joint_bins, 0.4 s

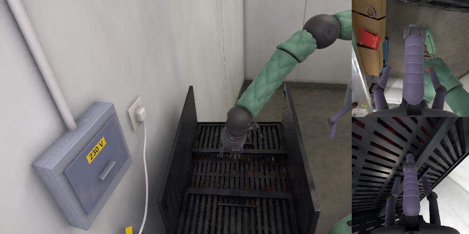R joints 14 57 16 55 -54 58 -14, 645 -401 753, -6 -40 -91, 56 -77 31, 59. L joints -30 26 20 85 -20 61 42, 494 -42 1005, 0 0 -100, 0 -100 0, 102. Torso joints 182. Camera 1062 302 1516, -25 -78 -58, -90 40 -15

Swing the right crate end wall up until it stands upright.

128 92 127 151 133 138 114 147 128 128 128 128 128 128 128 255 128
